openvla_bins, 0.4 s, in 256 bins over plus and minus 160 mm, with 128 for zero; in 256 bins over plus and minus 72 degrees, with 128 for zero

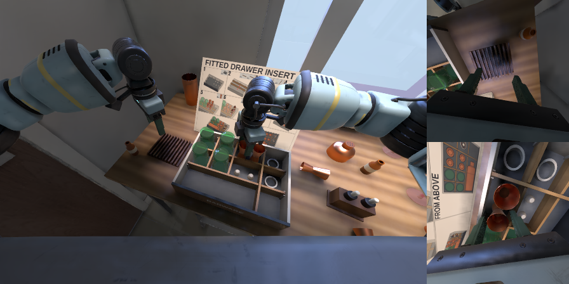R 113 14 514, 0 62 78, 18 77 -61, 52. L -196 -58 485, -6 62 78, -65 -62 44, 67. Base. Head 0 52. Camera 494, 0 -62 -79

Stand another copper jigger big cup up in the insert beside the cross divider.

128 121 118 128 128 128 121 128 128 128 128 128 128 155 128 128 128 128 128
